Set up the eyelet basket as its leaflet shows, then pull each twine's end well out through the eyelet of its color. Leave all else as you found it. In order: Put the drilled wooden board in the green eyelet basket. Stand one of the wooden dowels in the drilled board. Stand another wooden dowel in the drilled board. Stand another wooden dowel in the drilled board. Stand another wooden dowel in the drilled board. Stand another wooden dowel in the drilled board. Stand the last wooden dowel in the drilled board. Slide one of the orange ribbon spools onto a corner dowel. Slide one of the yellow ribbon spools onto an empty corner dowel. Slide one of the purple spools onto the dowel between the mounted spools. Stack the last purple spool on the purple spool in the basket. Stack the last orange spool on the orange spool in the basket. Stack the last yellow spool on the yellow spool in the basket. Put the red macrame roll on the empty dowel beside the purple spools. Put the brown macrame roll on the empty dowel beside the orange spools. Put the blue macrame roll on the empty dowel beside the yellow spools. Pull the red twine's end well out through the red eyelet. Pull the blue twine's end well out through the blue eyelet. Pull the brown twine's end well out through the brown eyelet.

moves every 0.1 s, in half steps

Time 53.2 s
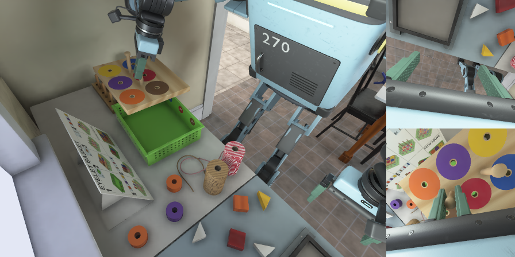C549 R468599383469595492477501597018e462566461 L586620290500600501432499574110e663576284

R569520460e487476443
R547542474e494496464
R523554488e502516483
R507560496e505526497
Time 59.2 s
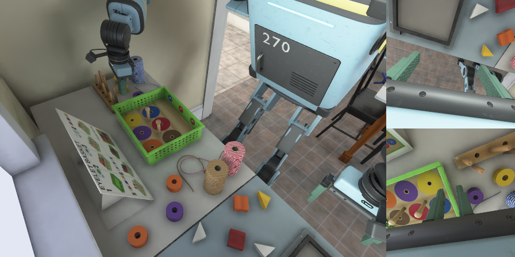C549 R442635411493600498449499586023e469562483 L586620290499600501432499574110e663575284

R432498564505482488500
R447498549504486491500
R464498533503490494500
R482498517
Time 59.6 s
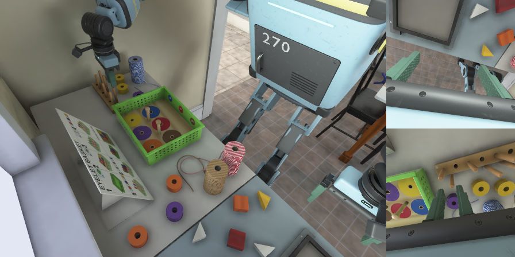C549 R431635421500600500442500581023e470561485 L586620290500600501432499574110e663575284

hold
R500500500
hold
R500502500
R503514501
R504528503
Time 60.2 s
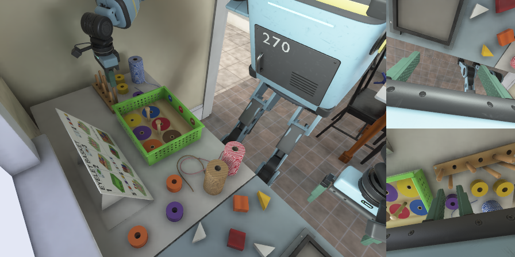C549 R431636421500600500442500581023e470561485 L586620290500600501432499574110e663575284

R503536501e496502493
R500540500e498508492
R499536498e498512492
R502532499
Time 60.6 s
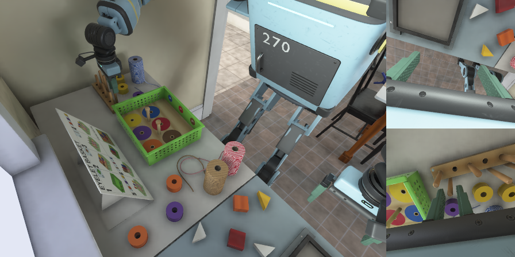C549 R432644422500600500441500581023e469563484 L586620290499600501432499574110e663575284

R500516500
hold
R500500500
R500500500500500500478
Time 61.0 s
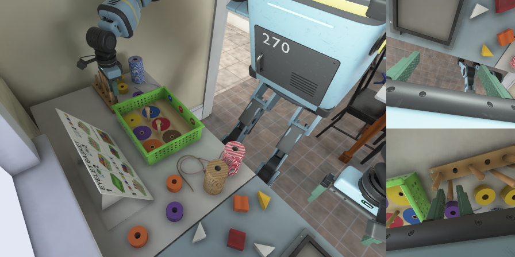C549 R432646422500600500442500581023e469564483 L586620290499600501432499574110e663576284

hold
hold
hold
R502498499
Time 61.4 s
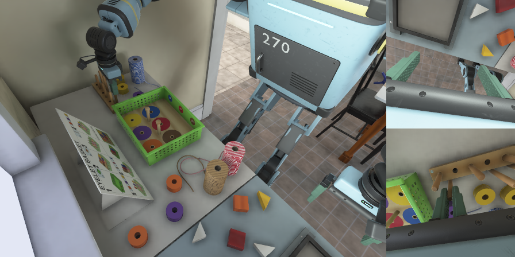C549 R432646422500600500441500581009e469564483 L586620290500600501432499574110e663576284

R502482499
R501462502
R499440503
R500426500
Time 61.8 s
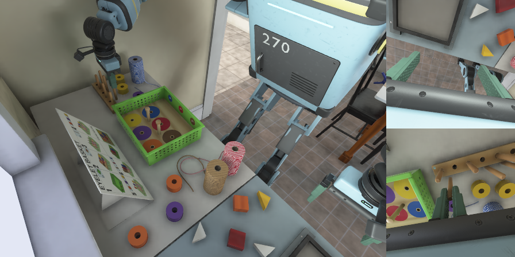C549 R432636422500600500442500581009e470561485 L586620290500600501432499574110e663576284

R500418500
R505422497
R522434486
R541450471
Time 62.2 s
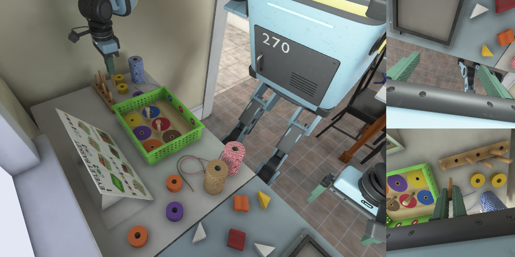C549 R435620419500600500442500581009e470557488 L586620290500600501432499574110e663576284

R559476454
R573494442e488504474
R579504439e486506469
R579504439e484510463
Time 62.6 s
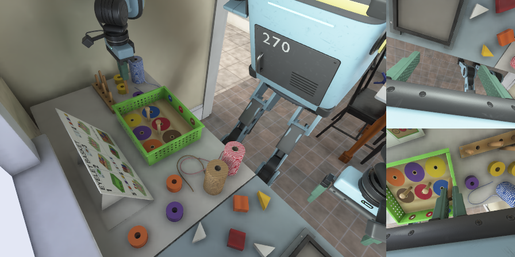C549 R451619407500600500442500581009e468557483 L586620290500600501432499574110e663575284

R581506440e483516457
R580502438e482516450
R580504438
R579502439
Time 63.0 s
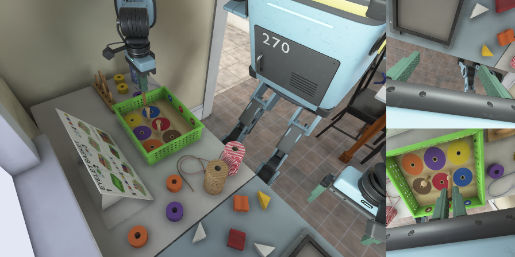C549 R469619393500600500442500581009e464561472 L586620290500600501432499574110e663576284

R579502439
R579506439
R576518443
R568530449499498498500e500524432
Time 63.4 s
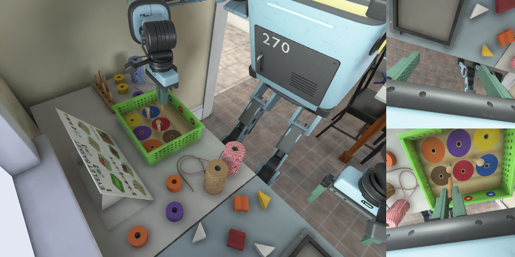C549 R486622380500600500441499581009e462567455 L586620290500600501432499574110e663576284

R548534463
R529530478
R513520491
hold
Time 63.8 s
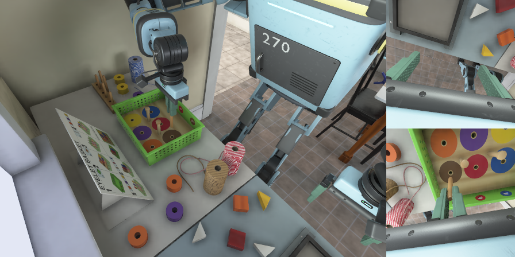C549 R491627376500600500441500581009e463571448 L586620290500600501432499574110e663576284

hold
hold
R500514500
R500532500
R501544502
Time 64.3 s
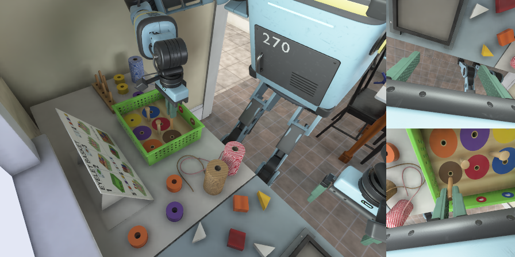C549 R491631376500600500441500581009e463572448 L586620290500600501432499574110e663576284

R500548500
R500544500
R500532500
R500522500
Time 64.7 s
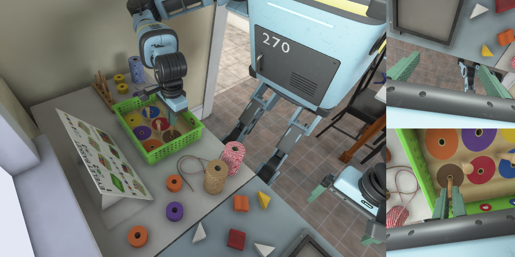C549 R492640376500600500441500581009e465577448 L586620290500600501432499574110e663576284

R500518500
R500520500
R500522500
R500526500
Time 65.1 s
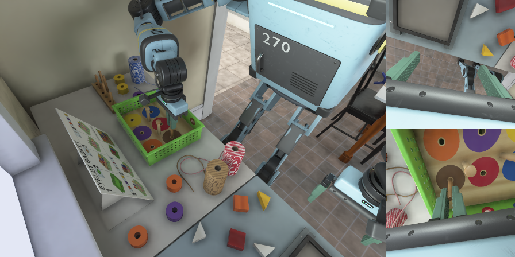C549 R492644376500600500441500581009e465578448 L587620290499600501432499574110e663575284

R498526501
R498518501
hold
hold
R498508501
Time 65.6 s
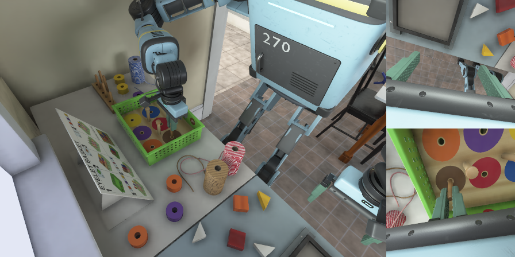C549 R492645376500600500441500580009e466579448 L587620291499600501432499574110e663575284

R498502501500502500513e497494499
hold
hold
hold
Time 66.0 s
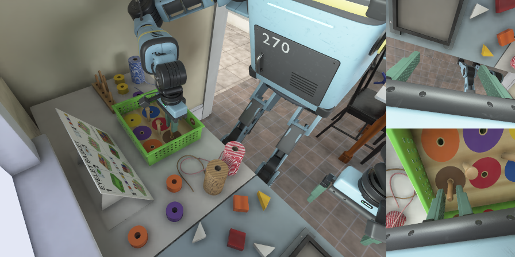C549 R491646376500600500441500581022e465579448 L586620290500600501432499574110e663576284

R500494500
R500478500
R496460502
R478450514
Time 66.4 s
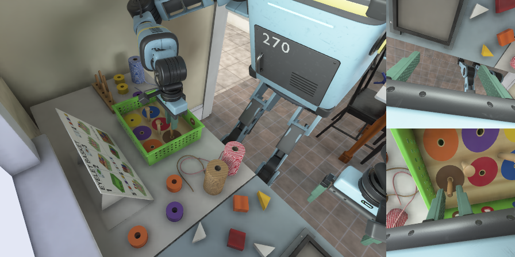C549 R491641376500600500441500581022e464577448 L586620290499600501432499574110e663576284

R456452528
R431472544
R413492554
R406500558e503468569
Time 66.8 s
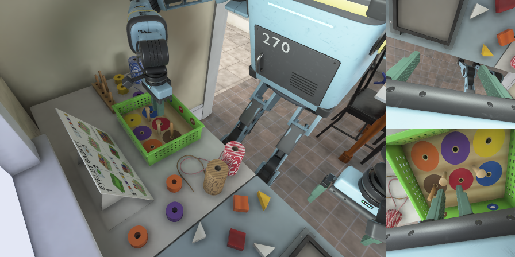C549 R477634385500600500441500581022e464570461 L586620290499600501432499574110e663576284

R406500558
R406500558
R407502559
R409500559
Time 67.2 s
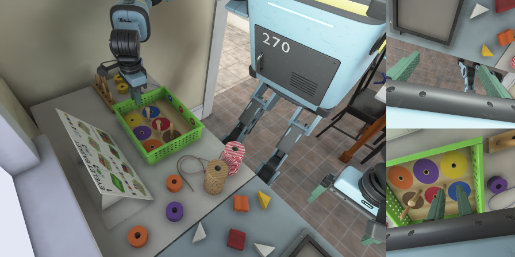C549 R456635398501600500441501581022e465565473 L586620290499600501432499574110e663575284

R408500557501500502500
R407500555
R411500555
R431500544e501486511
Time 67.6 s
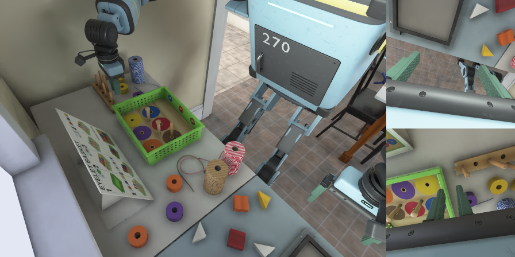C549 R436634411500600500441500581022e467562479 L586620290499600501432499574110e663575284

R453500530
R475500513
R493500504
hold
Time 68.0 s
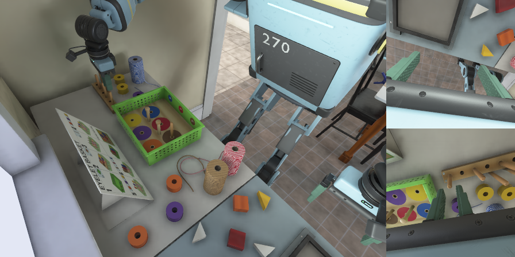C549 R429635415500600500441500581022e467561480 L586620290499600501432499574110e663576284

hold
hold
hold
R502500499
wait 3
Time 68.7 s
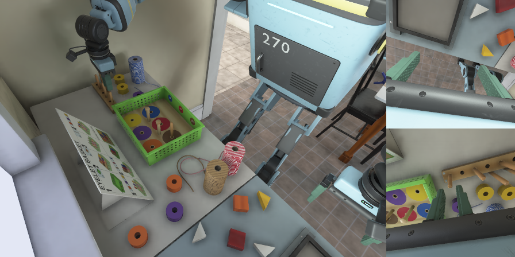C549 R430635415500600500441500581022e467561480 L586620290500600501432499574110e663576284

R501514497
R501528497
R502538499
R502542499
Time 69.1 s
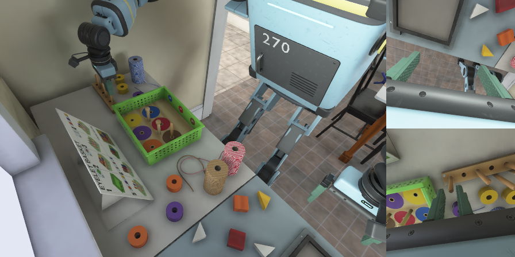C549 R430641414500600500442500581022e467563479 L586620290500600501432499574110e663576284

R500538500
R500530500
R500516500
hold
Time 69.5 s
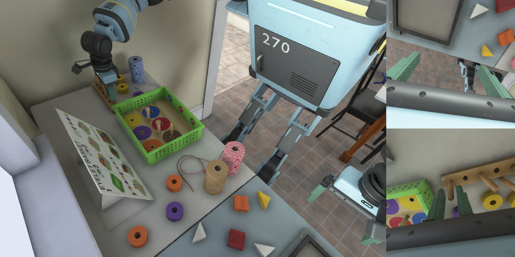C549 R430646414500600500442500581022e467566477 L586620290500600501432499574110e663576284

R500500500
R500500500500500500478
hold
hold
hold
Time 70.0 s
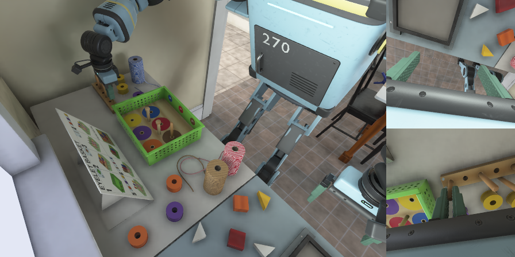C549 R430646414500600500442500581009e467566477 L586620290500600501432499574110e663576284

R500498500
R500482500
R502464499
R506442494
